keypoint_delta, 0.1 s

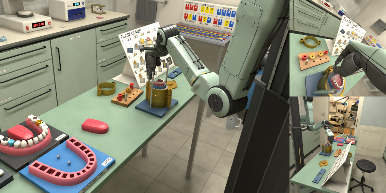R 54 485 1113, -2 100 7, -23 -7 97, 3, tips 19 39 149, 21 70 151, 8 54 76, -13 52 68. Base. Camera 1489, 3 48 88, 100 -6 0

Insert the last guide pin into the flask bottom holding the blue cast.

R500486500501500495499500506t500497500i499506500m500498506r500497508
